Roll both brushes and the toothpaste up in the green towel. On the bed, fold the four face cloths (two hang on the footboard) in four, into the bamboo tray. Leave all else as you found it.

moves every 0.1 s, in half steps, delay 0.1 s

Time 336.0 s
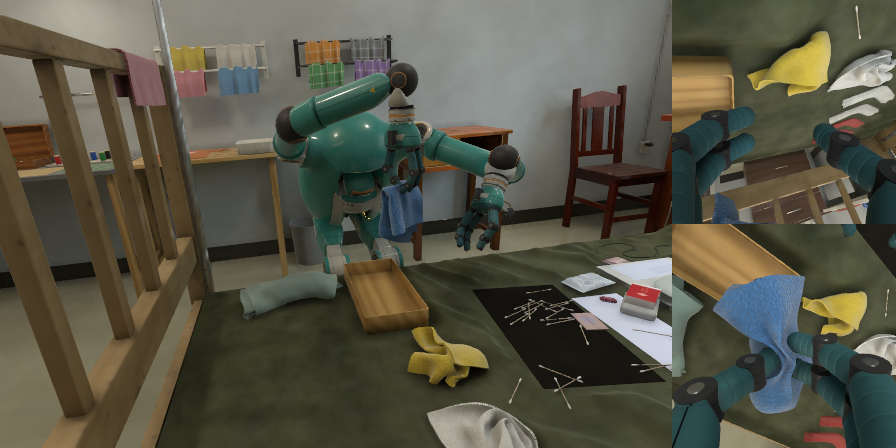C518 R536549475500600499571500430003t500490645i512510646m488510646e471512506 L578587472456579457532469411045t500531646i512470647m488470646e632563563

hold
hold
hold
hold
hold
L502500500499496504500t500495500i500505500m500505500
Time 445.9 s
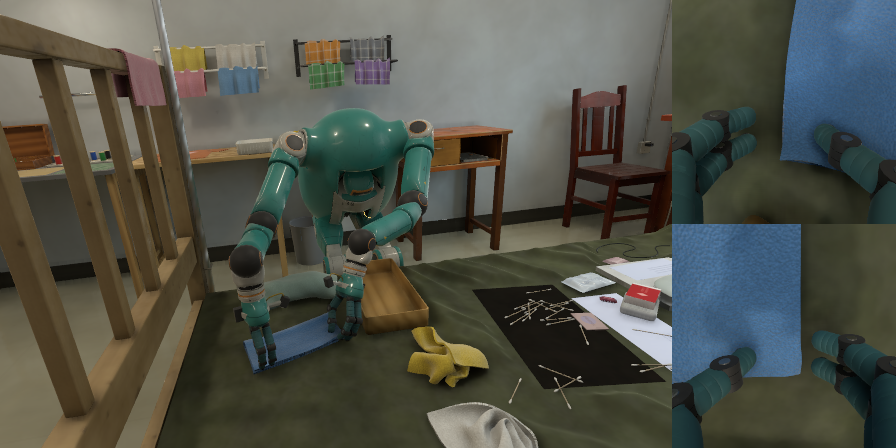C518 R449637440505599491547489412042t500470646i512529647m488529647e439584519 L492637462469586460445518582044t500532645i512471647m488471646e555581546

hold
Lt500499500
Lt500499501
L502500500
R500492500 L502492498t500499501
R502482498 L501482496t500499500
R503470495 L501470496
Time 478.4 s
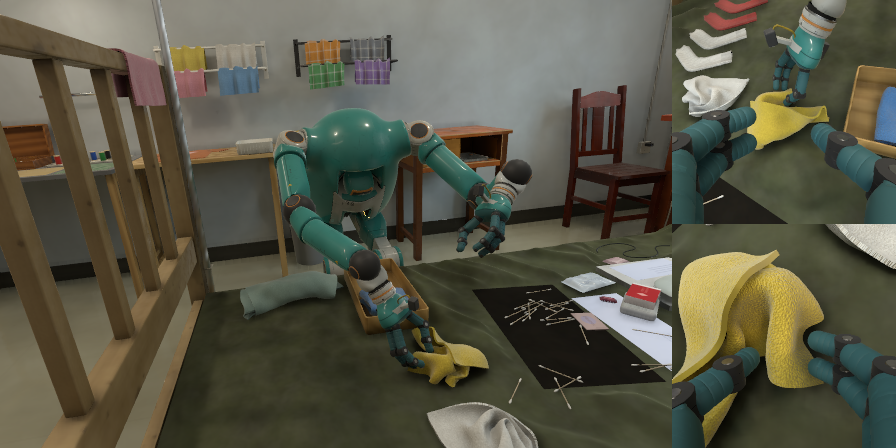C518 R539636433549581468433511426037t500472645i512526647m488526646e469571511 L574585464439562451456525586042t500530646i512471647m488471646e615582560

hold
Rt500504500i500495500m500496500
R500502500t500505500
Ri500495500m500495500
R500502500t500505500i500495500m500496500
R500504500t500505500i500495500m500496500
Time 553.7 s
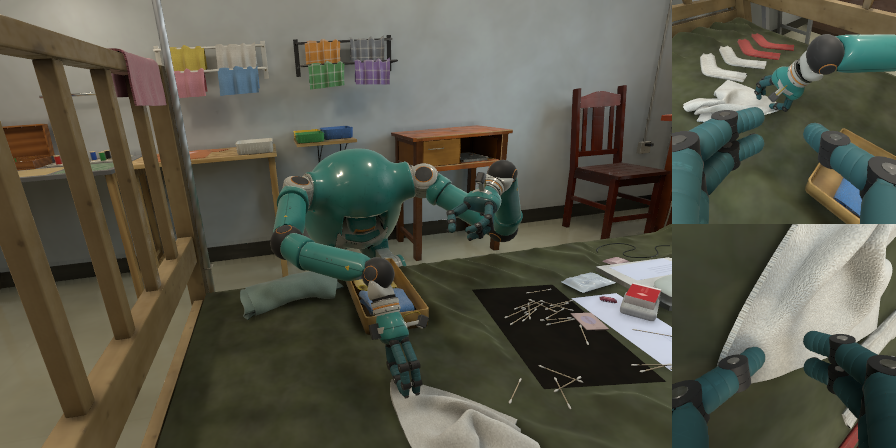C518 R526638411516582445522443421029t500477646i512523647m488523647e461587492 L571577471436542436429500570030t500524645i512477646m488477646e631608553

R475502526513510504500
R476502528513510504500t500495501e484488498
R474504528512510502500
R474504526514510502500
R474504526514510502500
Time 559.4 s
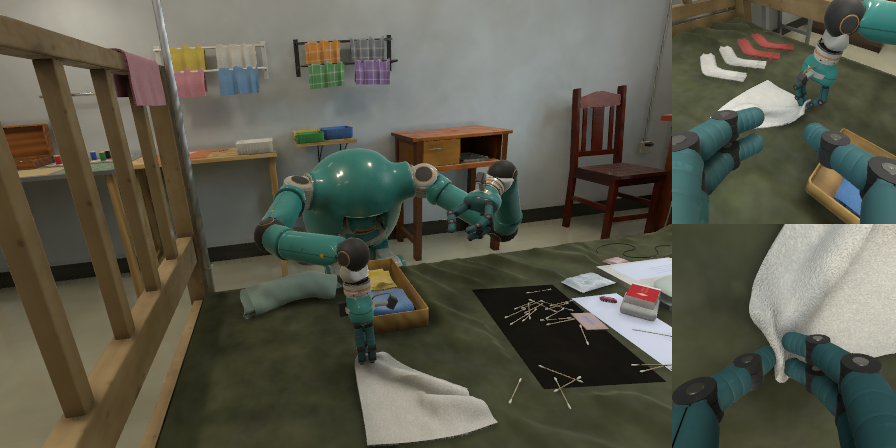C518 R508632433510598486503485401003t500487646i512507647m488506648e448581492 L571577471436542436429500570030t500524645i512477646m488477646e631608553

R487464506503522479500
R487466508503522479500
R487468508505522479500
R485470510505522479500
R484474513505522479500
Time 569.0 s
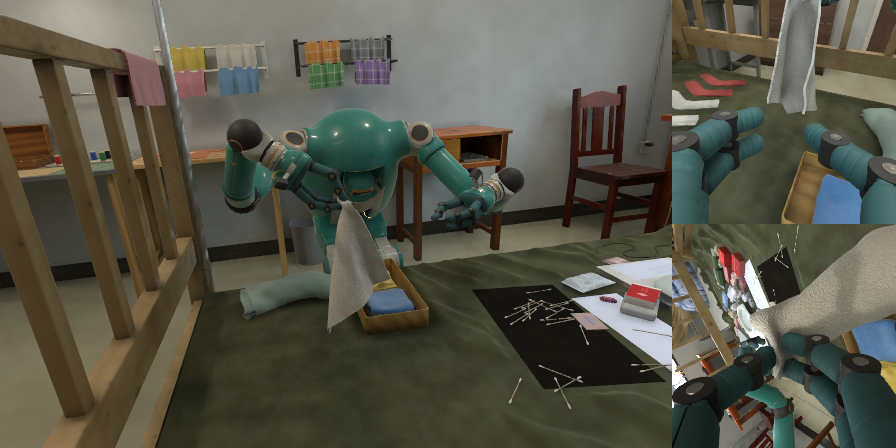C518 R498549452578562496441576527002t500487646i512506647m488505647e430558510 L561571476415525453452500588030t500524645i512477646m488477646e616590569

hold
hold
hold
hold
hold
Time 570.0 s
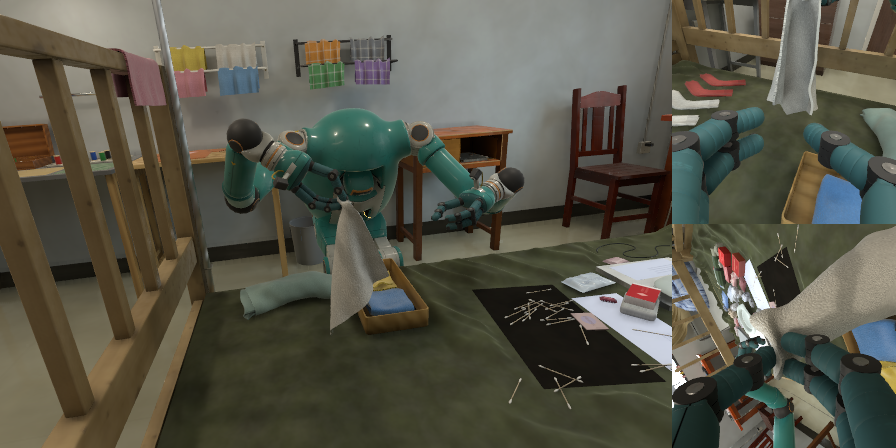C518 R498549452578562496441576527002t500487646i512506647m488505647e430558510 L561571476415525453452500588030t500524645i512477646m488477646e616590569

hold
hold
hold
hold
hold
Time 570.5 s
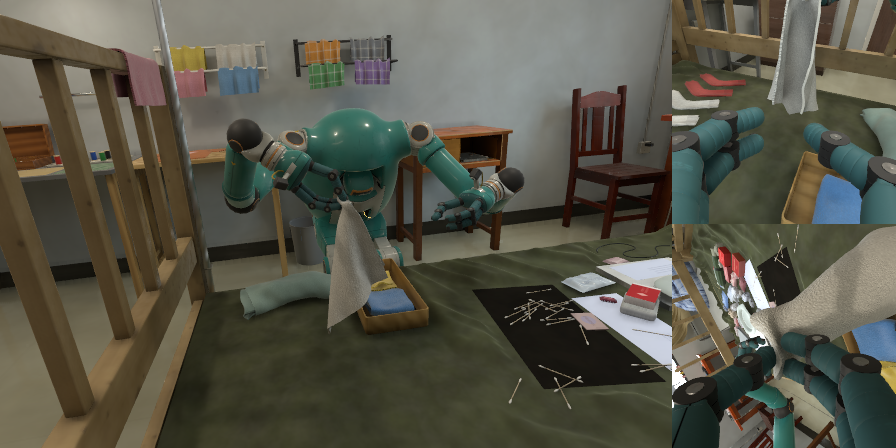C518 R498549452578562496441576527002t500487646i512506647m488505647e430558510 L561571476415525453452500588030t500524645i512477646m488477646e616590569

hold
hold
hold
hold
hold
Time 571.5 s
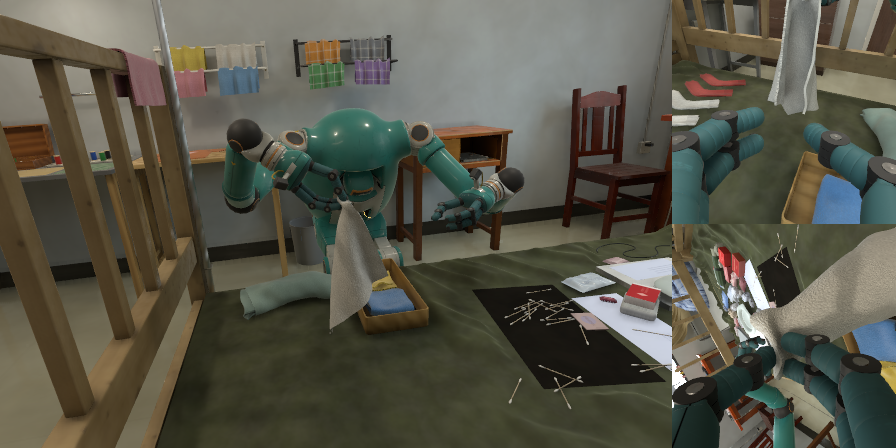C518 R498549452578562496441576527002t500487646i512506647m488505647e430558510 L561571476415525453452500588030t500524645i512477646m488477646e616590569

hold
hold
hold
hold
hold
hold
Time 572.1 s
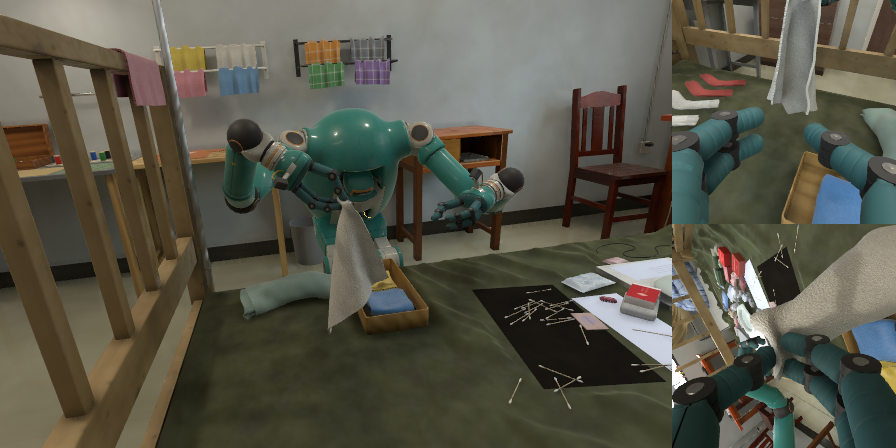C518 R498549452578562496441576527002t500487646i512506647m488505647e430558510 L561571476415525453452500588030t500524645i512477646m488477646e616590569

hold
hold
hold
hold
hold
hold
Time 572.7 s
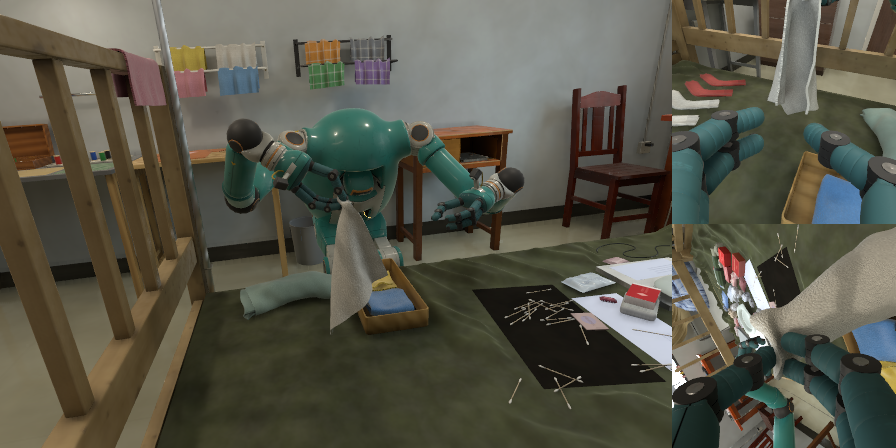C518 R498549452578562496441576527002t500487646i512506647m488505647e430558510 L561571476415525453452500588030t500524645i512477646m488477646e616590569

hold
hold
hold
hold
hold
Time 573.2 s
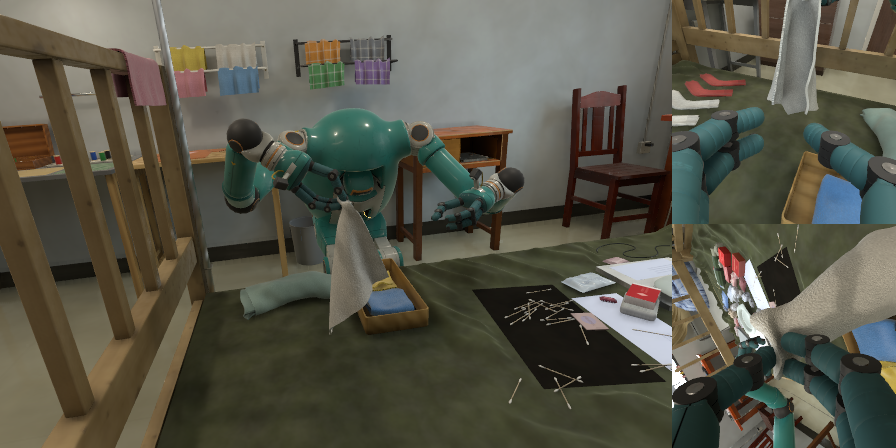C518 R498549452578562496441576527002t500487646i512506647m488505647e430558510 L561571476415525453452500588030t500524645i512477646m488477646e616590569

hold
hold
hold
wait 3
R500500502500498500500 L494504501498500502500
R499500506500496500500 L486508500
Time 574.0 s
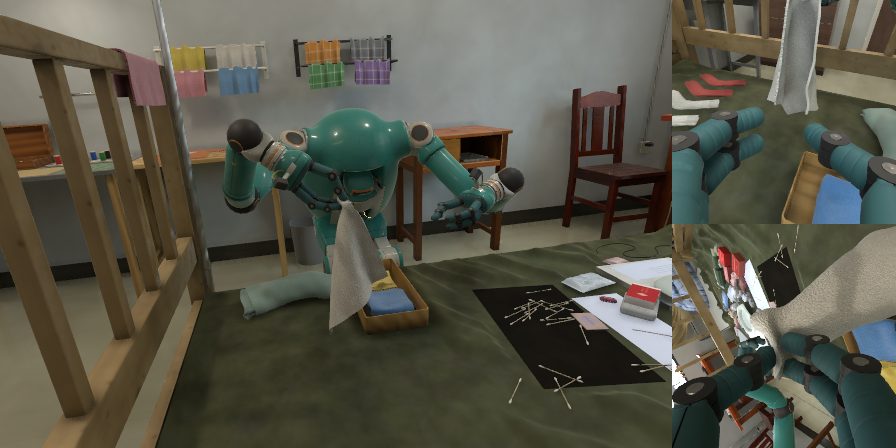C518 R498549452578562496441576527002t500487646i512506647m488505647e430558510 L561571476415525453452500588030t500524645i512477646m488477646e616590569

R499498510500492500500 L476514500499502504500
R500498512500490500500 L469518498497502507500
R500498512500488500500 L467522499497502508500
R500498512500488500500 L467520499497502508500
R500498514500488500500 L465518499497502507500
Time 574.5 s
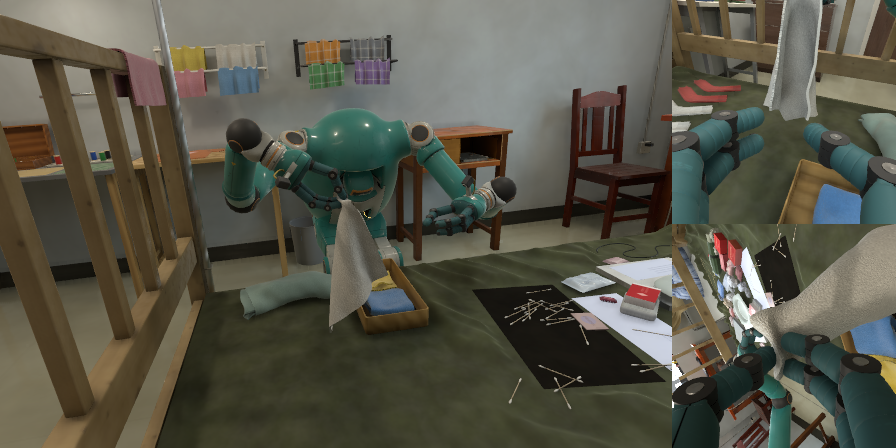C518 R498549455578562503439576522002t500487646i512506647m488505647e431557509 L553575475413519454453499588030t500524645i512477646m488477646e610595570

R500498514500488500500 L465520499497502507500
R498498512500488500500e496490499 L467522497497500507500
R500498512500488500500e492486499 L467522497497500508500
R498498512500488500500e492488501 L465520499497502508500
R500498512500488500500e496488499 L467518499497502507500
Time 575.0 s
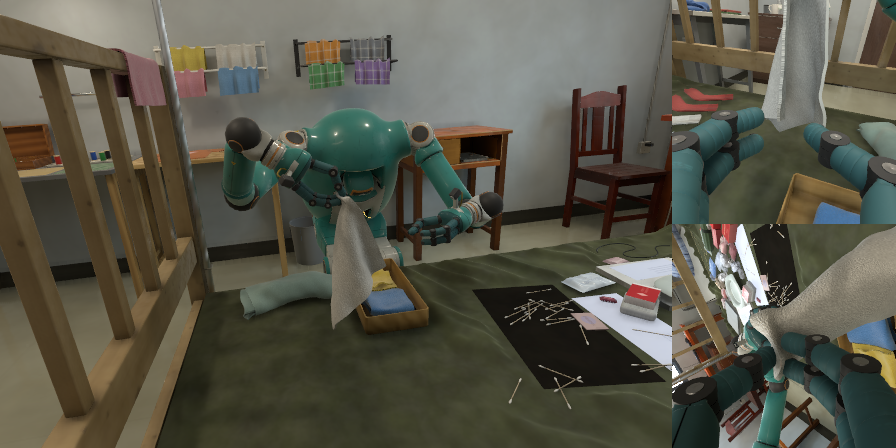C518 R498548459578562511437576515002t500487646i512506647m488505647e430555509 L544580475412511455454499589030t500524645i512477646m488477646e603600571

R500498512500488500500e496490499 L469518498499502506500
R499498510500490500500e494490501 L473518498499502506500
R499498508500492500500e492488501 L480512499
R501500506e494492501 L486508500498500502500
Re496496501
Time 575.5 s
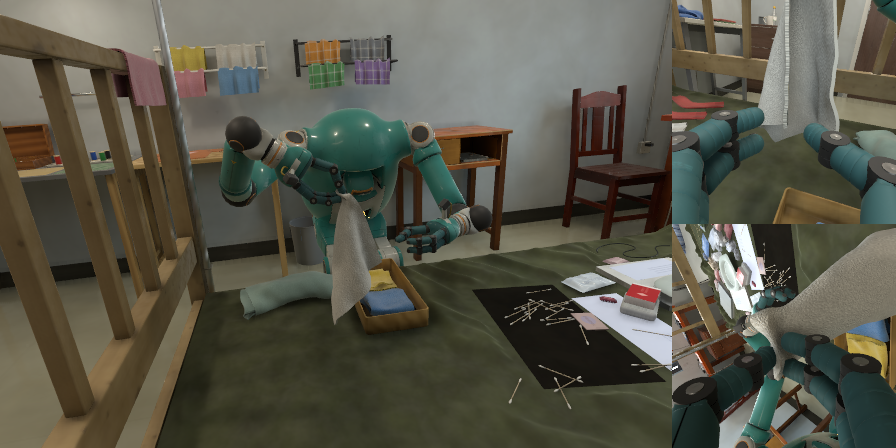C518 R497548462576562518436576510002t500487646i512506647m488505647e429552509 L537584474410506456456498590030t500524645i512477646m488477646e598602571

hold
hold
hold
hold
hold
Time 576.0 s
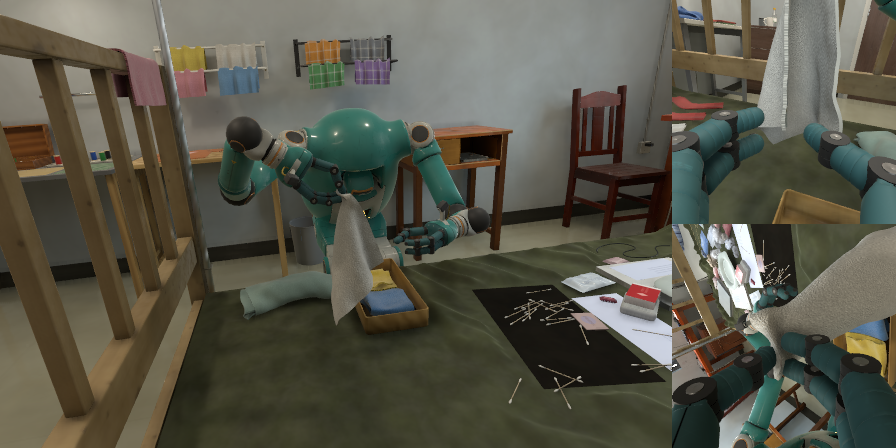C518 R498548462576562518436576510002t500487646i512506647m488505647e428552509 L537584474410505456456498590030t500524645i512477646m488477646e598603571

hold
hold
hold
L492504497
L483508492
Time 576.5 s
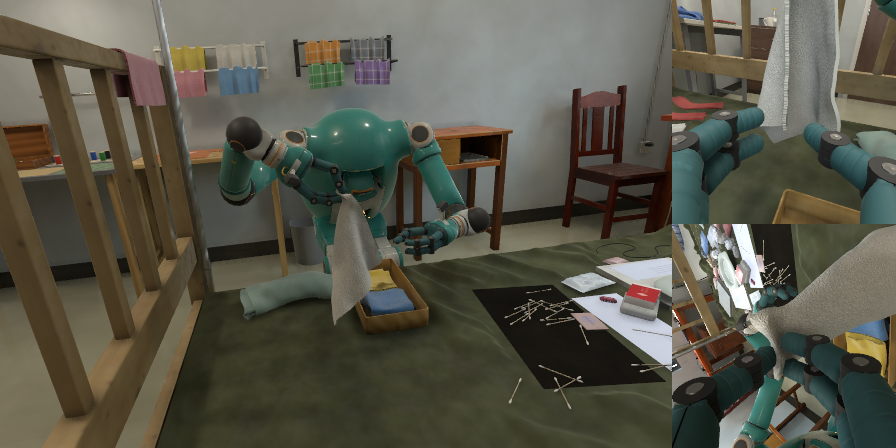C518 R498548462576562518436576510002t500487646i512506647m488505647e428552509 L537584474410505456456498590030t500524645i512477646m488477646e597603571

L470510486
L463512483
L461512479
L459510480
L459510480
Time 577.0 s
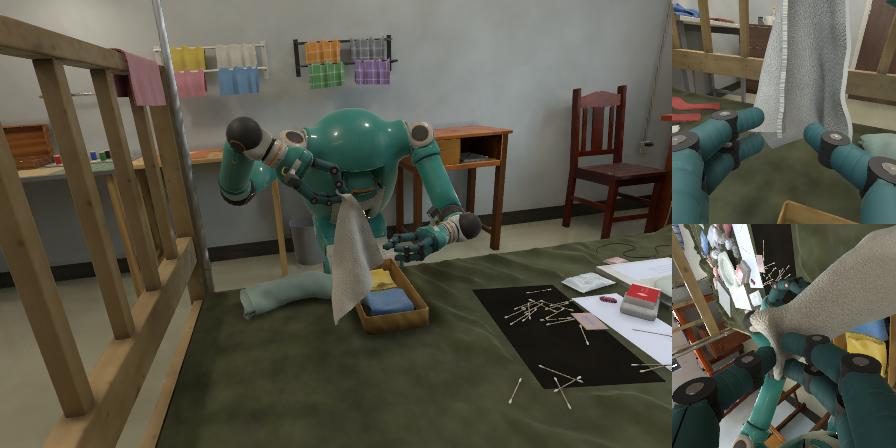C518 R498548462576562518436576510002t500487646i512506647m488505647e428552509 L528587470410505456456498590030t500524645i512477646m488477646e591602567

L459508480
L461506481
L465504485
L474502488
L485502492
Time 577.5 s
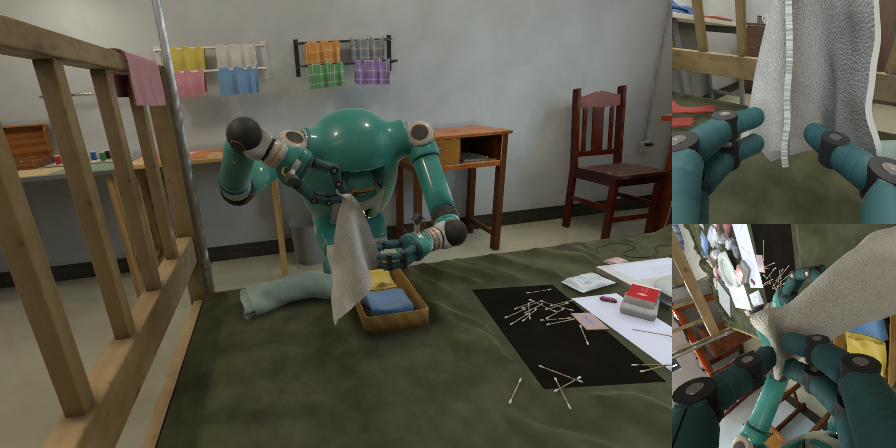C518 R498548462576562518436576510002t500487646i512506647m488505647e428552509 L517589465410505456456498590030t500524645i512477646m488477646e584600562

L493500497
L498500498
hold
hold
Lt500496500i500504500m500503500
Lt500495500m500504500
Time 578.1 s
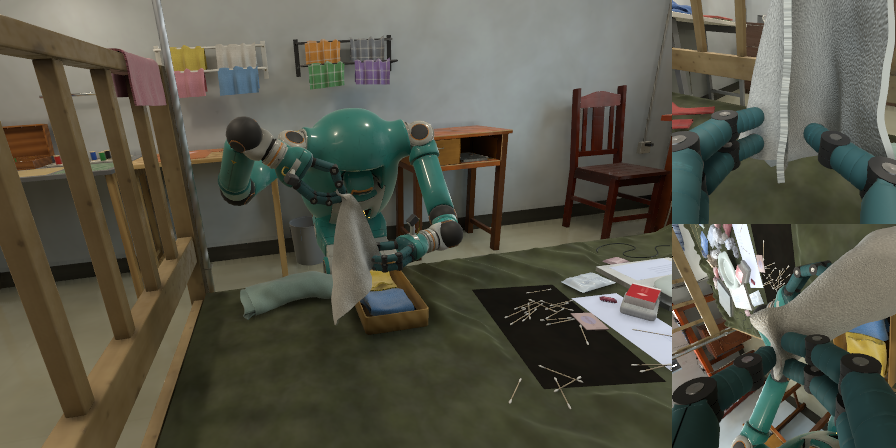C518 R498548462576562518436576510002t500487646i512506647m488505647e428552509 L516589464410505456456498590030t500524645i512477646m488477646e583600562

Lt500495500i500504500m500504500
Lt500495500i500504500m500504500
Lt500495500i500504500m500504500
Lt500495500i500504500m500504500
Lt500495500i500504500m500504500
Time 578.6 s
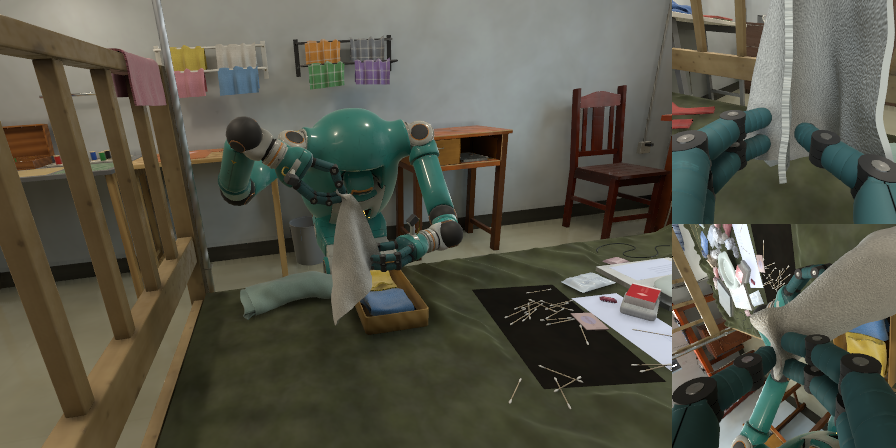C518 R498548462576562518436576510002t500487646i512506647m488505647e428552509 L516589464410505456456498590015t500515645i512484646m488483646e583600562

Lt500495500i500504500m500504500
Lt500495500i500504500m500504500
Lt500495500i500505500m500504500
Lt500495500i500505500m500504500
Lt500495500i500505500m500504500
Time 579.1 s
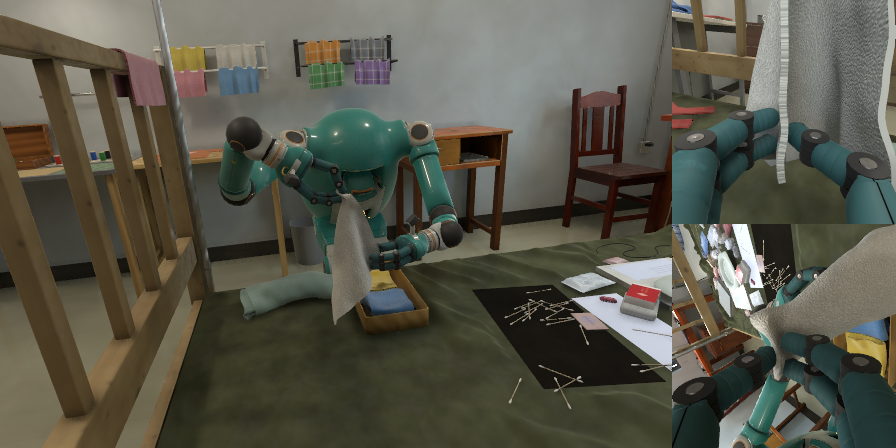C518 R498548462576562518436576510002t500487646i512506647m488505647e428552509 L516589464410505456456498590002t500508646i512490647m488489646e583600562

Lt500495500i500505500m500505500
Lt500494500i500506500m500505500
Lt500496499i500507499m500506499
Lt500498499i500508499m500507499
Lt500498498i500506498m500508499
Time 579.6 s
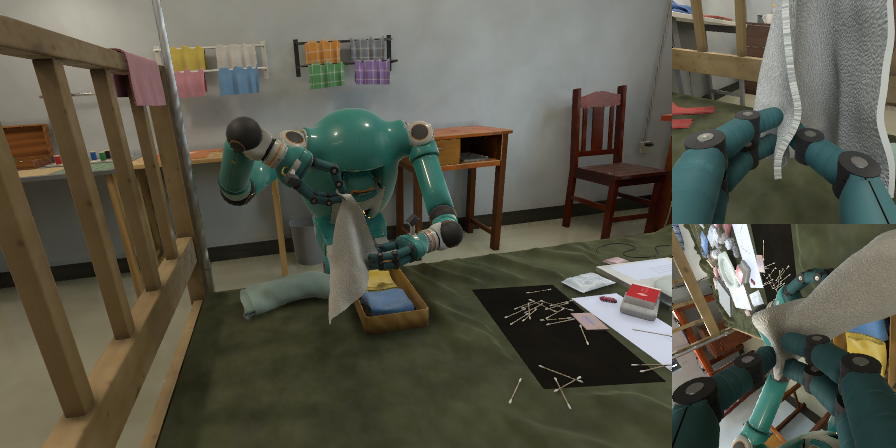C518 R498548462576562518436576510002t500487646i512506647m488505647e428552509 L516589464410505456456498590000t500508647i512492648m488491648e583600562

Li500504498m500508499
Lt500493497i500506498m500504498
Lt500489496i500508497m500505497
Lt500486494i500510496m500508496
Lt500486494i500511495m500509496
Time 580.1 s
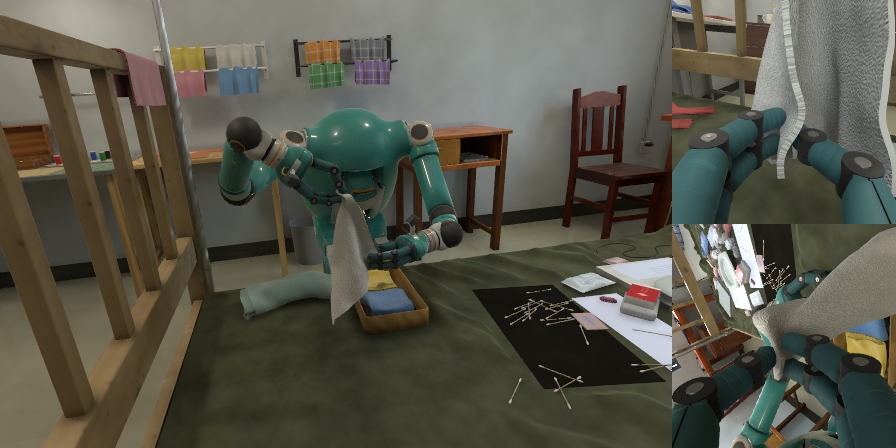C518 R498548462576562518436576510002t500487646i512506647m488505647e428552509 L516589464410505456456498590000t500508647i512493648m488493648e583600562

hold
hold
hold
hold
R498500498496494501500 L500498500500498498500
R495500497490490503500 L502494500501498494500
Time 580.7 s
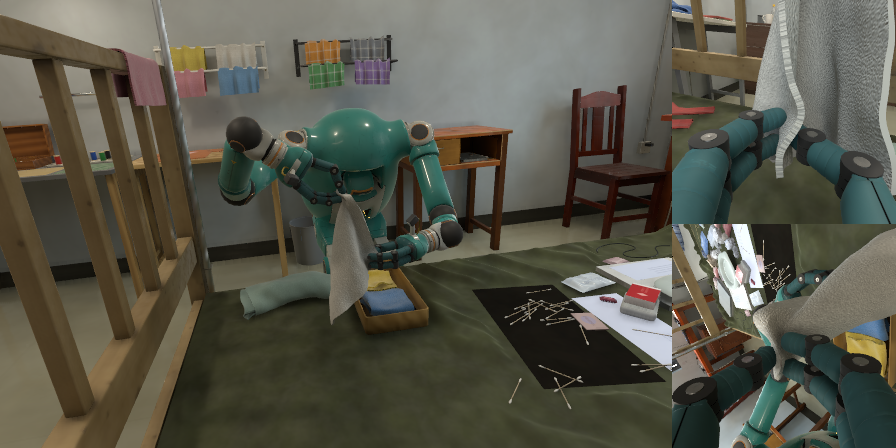C518 R497548462576562518436576509002t500487646i512506647m488505647e428552509 L516589464411505456456498590000t500508647i512494648m488493648e584600562

R495500493483486509500 L504492499501496490500
R493500491477482509500e503474493 L506488499500494486500
R493502491475478510500e499468494 L506488499502492486500
R492504489475478512500e501470496 L506488499502492486500
R492504489475478512500e503472495 L506488499502492486500
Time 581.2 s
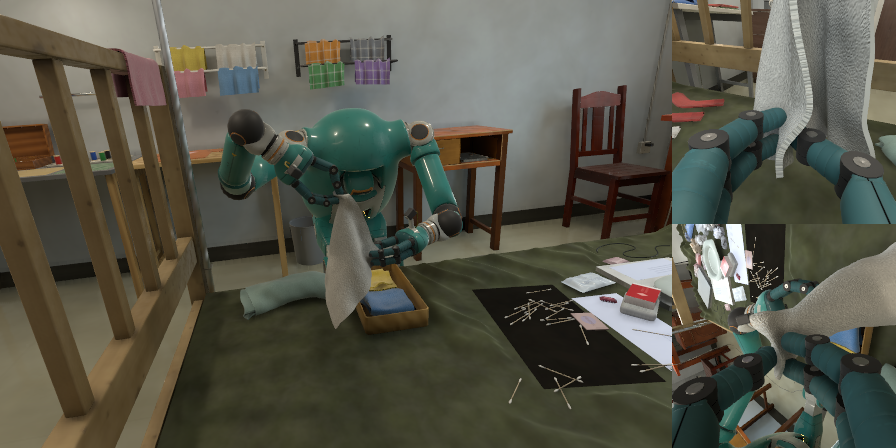C518 R496549460570569518432572488001t500487646i512506647m488505647e429547508 L517587464414514452452502587000t500508647i512494648m488493648e587599561

R492504489475480510500e498474498 L506488499502492486500
R492504489473480510500e498478498 L506486499502492486500
R492506489473478510500 L506486499502494486500
R492506489475478512500 L506488499502494486500
R492506489475478512500 L506490499502492486500
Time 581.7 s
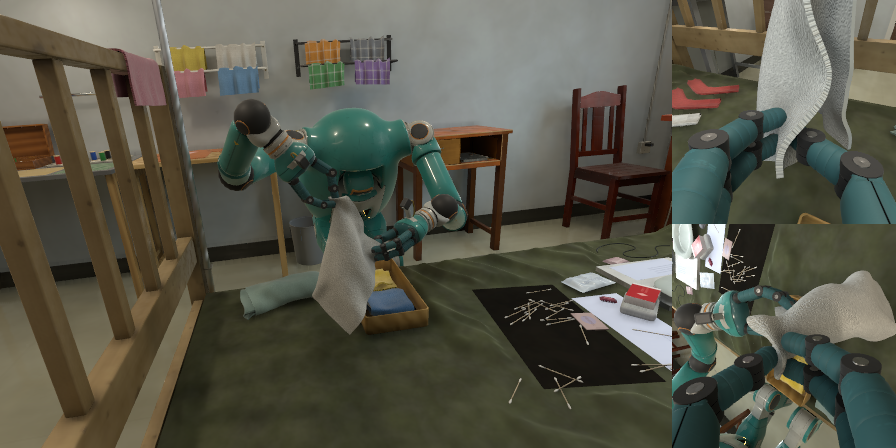C518 R493550457559580513431558458001t500488646i512506647m488505647e430541507 L519584464420527446446508584000t500508647i512494648m488493648e591596560

R492508489475480510500 L504488501500492486500
R490508489475480510500 L504488499500494486500
R490510489475478512500 L506488499502494486500
R492508489475478512500 L506488499502492486500
R492510489475478510500 L504488499502492484500
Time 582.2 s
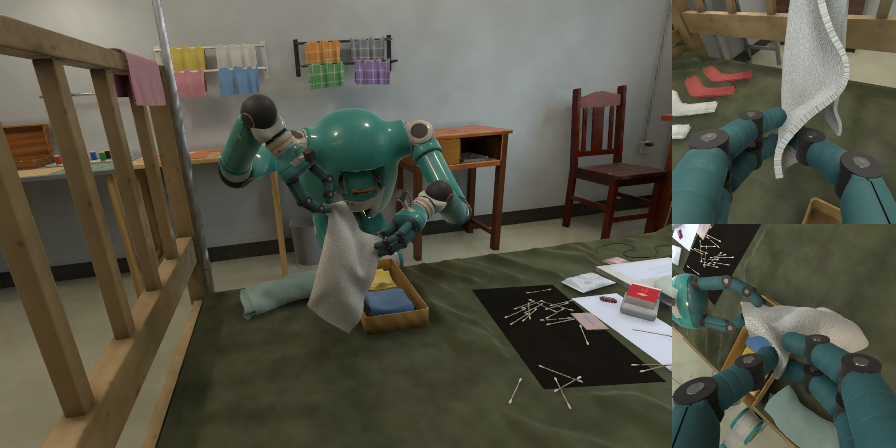C518 R491553454549587505437539433000t500488646i512506647m488504647e430539507 L521581463428537441442514580000t500508647i512494648m488493648e593593557

R490512489475480510500 L504488499502492484500
R492512489475480510500 L506488499502492486500e508480483
R495512491475478510500 L506488499502492486500
R493512491473478510500 L506490499502492486500
R492512489475480512500 L504488499502494486500
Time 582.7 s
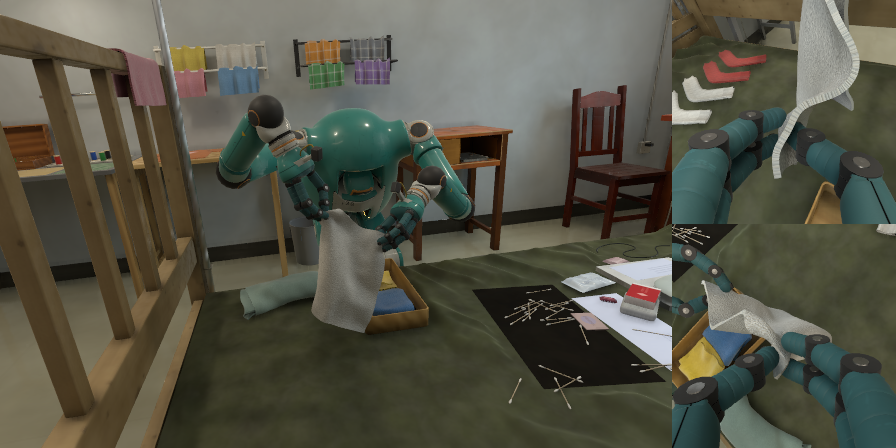C518 R489556451540591492452513413000t500488646i512506647m488504647e427540508 L523578463440549437438522575000t500507647i512494648m488493648e595587552

R492512489475480512500 L504488499502494486500
R495514491475478510500 L504488497502492486500
R493514491475478510500 L504488499502492486500
R492514489475478510500 L504488499502492486500
R495514491475478510500 L506490499502492486500
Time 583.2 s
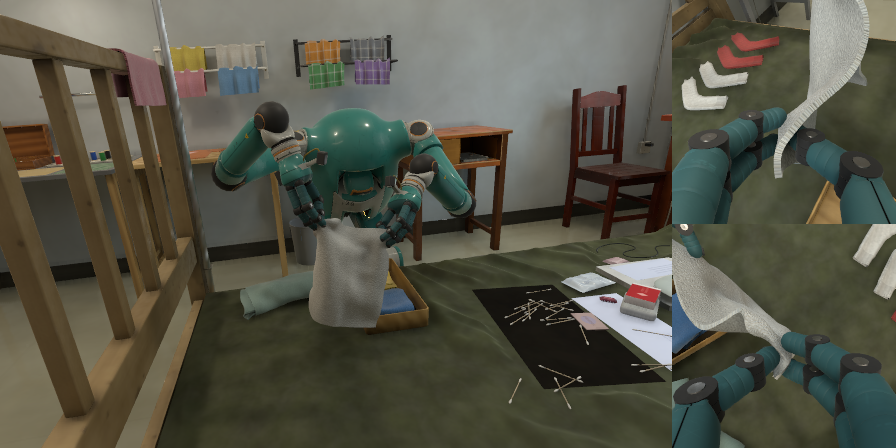C518 R486560447534591478470488405000t500489645i512506647m488504647e422542510 L524575463452557434437529572000t500507647i512494648m488493648e593582548

R495516491475480510500 L504488499502494486500
R495514491475480510500 L504488499502494486500
R497514490475478512500 L504488497502492484500
R497514490475478512500 L504490499502492484500
R497514492473480510500 L504488499502492486500
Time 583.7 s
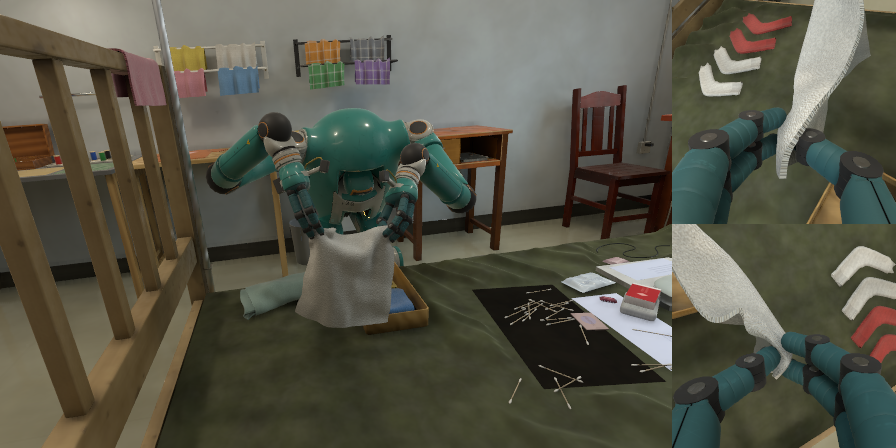C518 R485564444531588463492464407000t500489645i512506647m488504647e417544513 L526572462465564432436537568000t500507647i512494648m488493648e591577543

R497514492475480510500 L504490499502492486500
R499514492475478510500 L506490499502492486500
R499516492475478510500 L506488499502492486500
R497516492475478510500 L504488497502492486500
R497514492477480509500 L504488497500494486500
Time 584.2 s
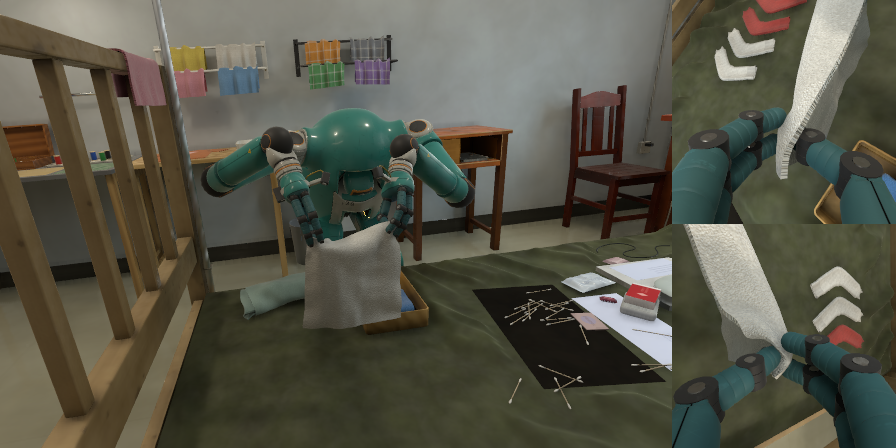C518 R485568442533580450514444419000t500489645i512506647m488504647e412547517 L527570462479569431437545564000t500507647i512494648m488493648e588571539

R497510494479484509500 L504492499500494488500
R499508496485488506500 L504494499501496492500
R497506496490490503500 L502496500501496494500
R497502496494494503500 L502498500
hold
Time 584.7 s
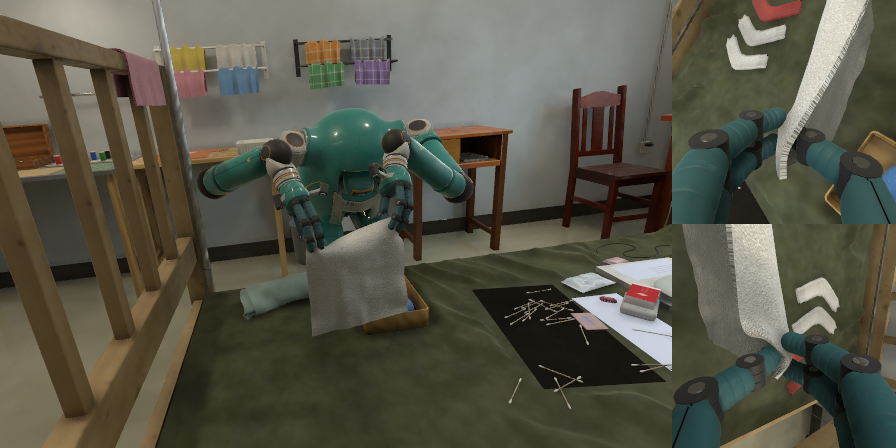C518 R484570441535574443527434430000t500489645i512506647m488504647e409549519 L528568462488571430439550561000t500507647i512494648m488493648e587567538

hold
hold
hold
Re510528499
Re524556497
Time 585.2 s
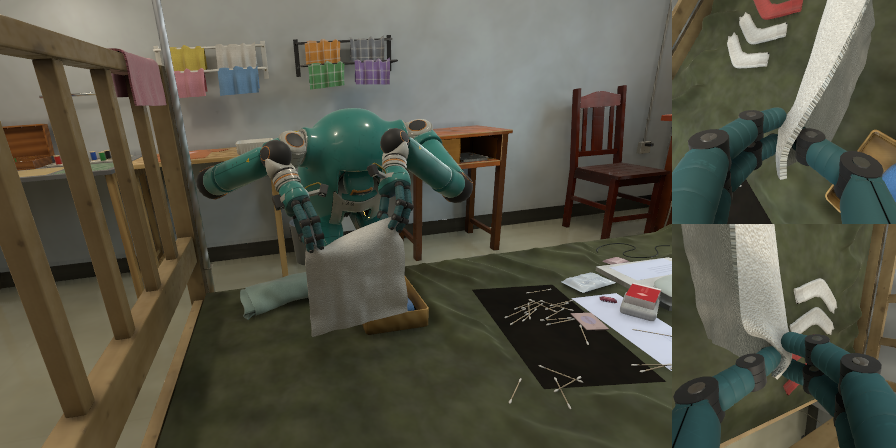C518 R484570440535574443527433431000t500489645i512506647m488504647e409551519 L528568462488571430439550561000t500507647i512494648m488493648e587567538

R500504500500502500500e532566495
R498502500e538566496
Re544566496
R498500498e550562497
Re556558498
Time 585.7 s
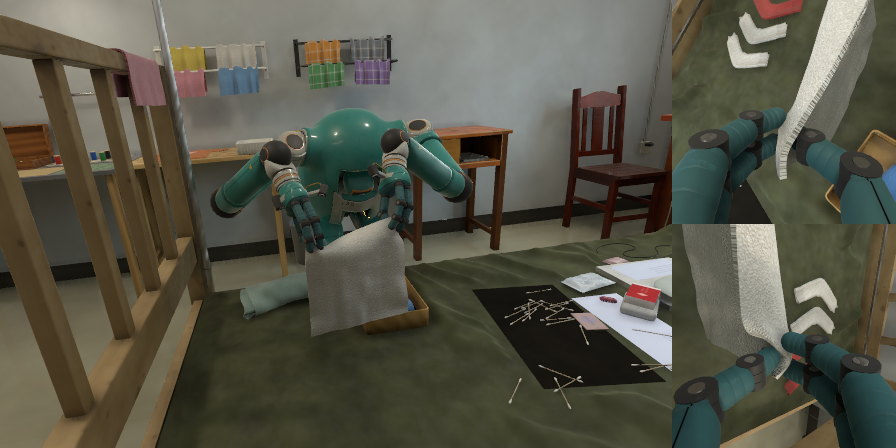C518 R484570441535574442527433431000t500489645i512506647m488504647e417565518 L528568461488571430439550561000t500507647i512494648m488493648e587567538

Re560552497
R498502500e564548499
Re568544498
Re571536500
R500502500e573530499
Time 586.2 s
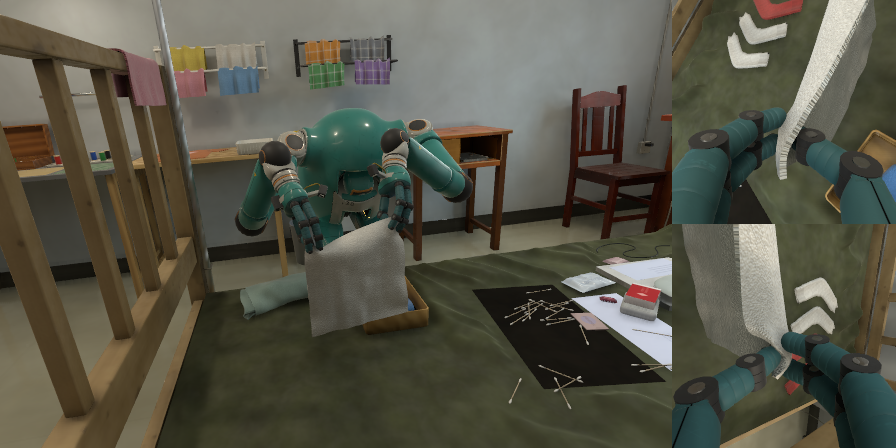C518 R484570441535574442527433431000t500489645i512506647m488504647e438582518 L528568461488571430439550561000t500507647i512494648m488493648e587567538

R500500500502502500500e561520499
R500502500e534510499
hold
R498500500498500502500
hold
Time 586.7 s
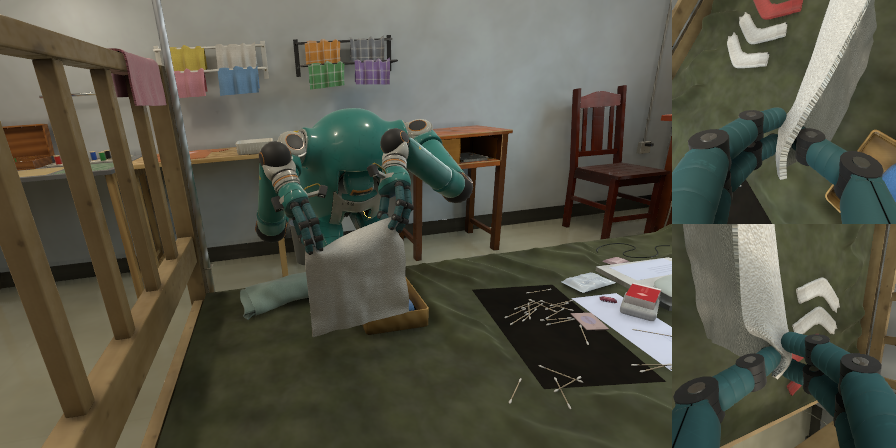C518 R484570441535574443527433430000t500489645i512506647m488504647e446584518 L528568461488571430439550561000t500507647i512494648m488493648e587567538

hold
hold
hold
hold
hold
R489498496 L490500499
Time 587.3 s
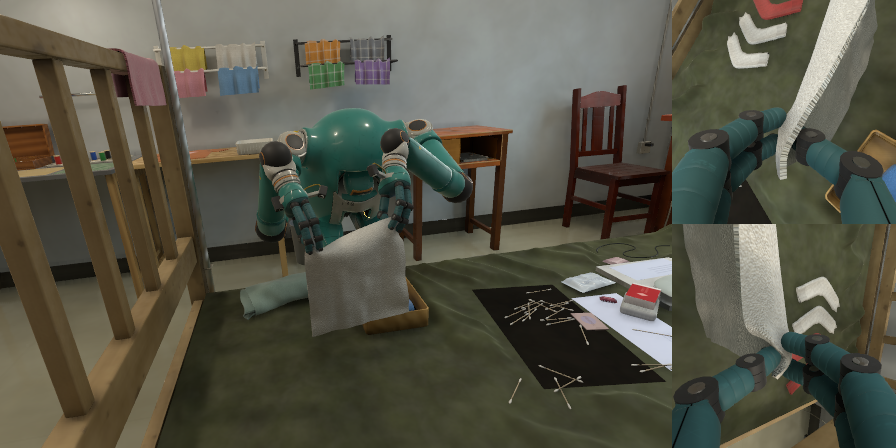C518 R484570441535574443527433431000t500489645i512506647m488504647e446584518 L528568461488571430439550561000t500507647i512494648m488493648e587567538

R477500493 L477500495
R462502489 L462500491502502500500
R452502489 L452500487
R448502489 L448502487502500502500e462482489
R448504489 L448504489502500502500
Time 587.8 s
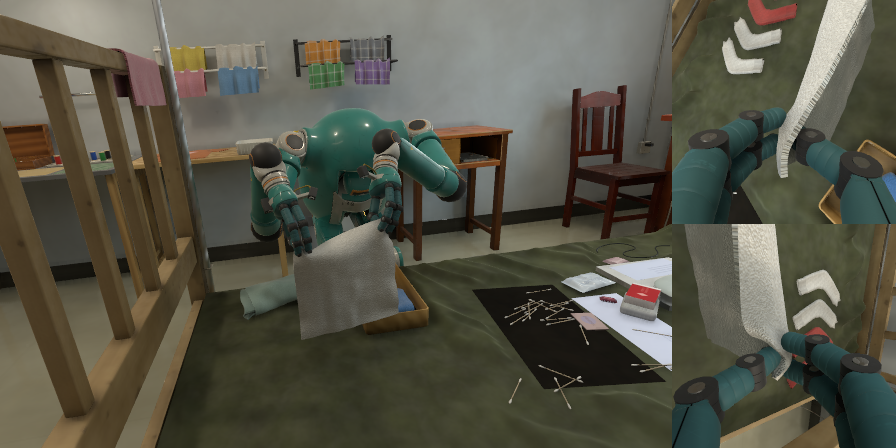C518 R476571438535574442527433431000t500489645i512506647m488504647e441584519 L519568459488572431439549562000t500507647i512494648m488493648e578565535

R452504491 L452504493
R454506493 L455506494500502500500
R457508494 L455508494502502500500
R459510496 L457510496502502502500
R462514500 L462514500
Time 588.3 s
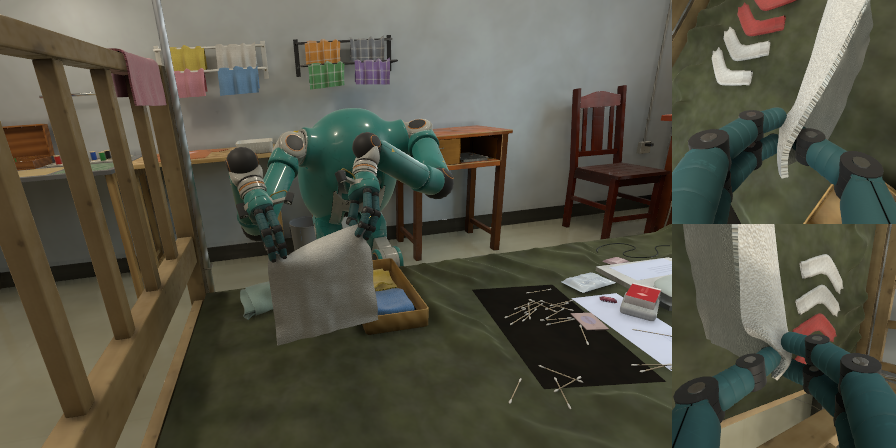C518 R463572436535574442527433431000t500489645i512506647m488504647e434583521 L507570457487573433439547564000t500507647i512494648m488493648e568562534

R464524501 L464522501
R466534501 L464532501
R466540501 L468542503502502500500
R470542504 L471544506502502502500
R473540508 L475538510502502502500
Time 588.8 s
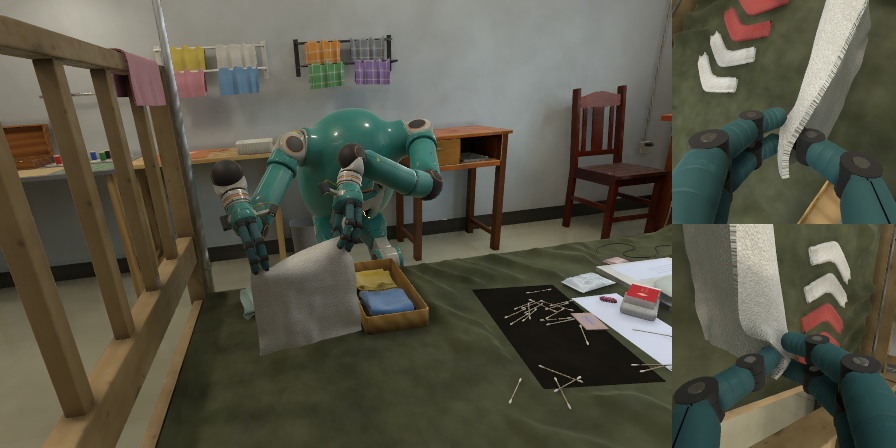C518 R454581437535574442527433431000t500489645i512506647m488504647e429588526 L497578457485573434440546565000t500507647i512494648m488493648e562565536

R478538517498500502500e494526527 L478536517
R484536527499500504500 L484536527502500502500
R487534534 L487534534502500502500e508526511
R487534536499500504500 L489534538502502502500
R485536537 L487534536502502500500
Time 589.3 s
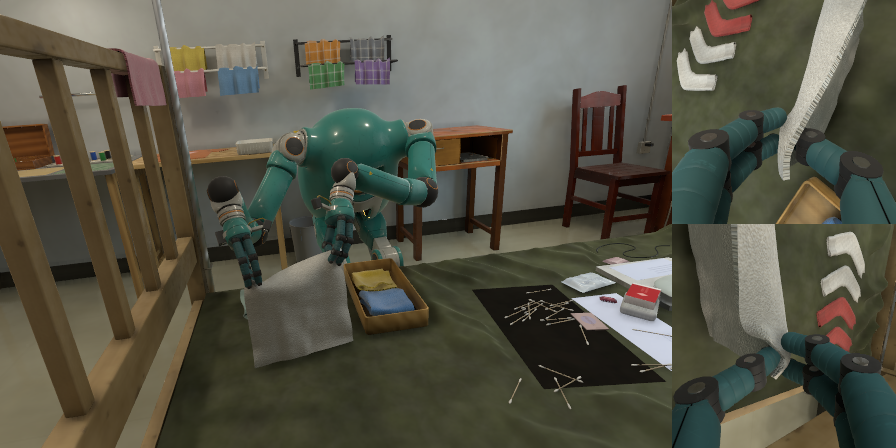C518 R449589442534574442528433431000t500489645i512506647m488504647e427594533 L493587463484574435439544566000t500507647i512494648m488493648e561570538

R485534535501500504500 L487536534502502500500
R485534533503500504500 L487536532502500500500
R484536531 L487536532
R484536531503500504500 L485534533502500498500
R484536531503500504500 L487534532
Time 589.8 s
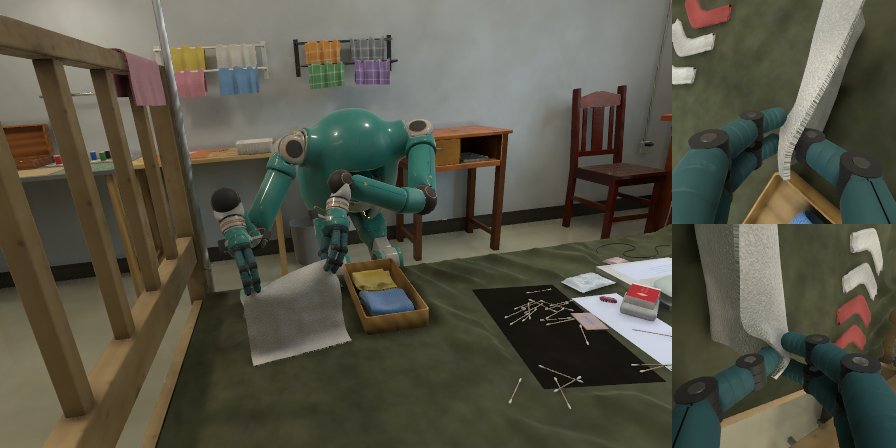C518 R445600452531575442530434431000t500489645i512506647m488504647e423602546 L488598473483575436440544567000t500507647i512494648m488493648e561579543

R486534530503500504500 L486534530
R486534530503500504500 L486536530e498518512
R484536531503500504500 L485536533
R484536531503500504500 L487534532502500498500
R484536531505500503500 L485536533
